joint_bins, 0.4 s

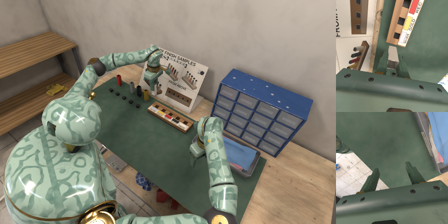R joints 115 35 -90 96 -118 121 110, 505 -162 162, -1 0 -100, 100 0 -1, 66. L joints 116 48 -93 77 -126 126 99, 567 341 166, 0 1 -100, -91 -41 -1, 20. Torso joints 274. Base. Camera 137 -433 884, 40 57 -72, 85 -53 5

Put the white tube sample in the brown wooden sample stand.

128 128 128 128 128 128 128 154 117 84 137 105 130 122 151 32 128 128 128 128
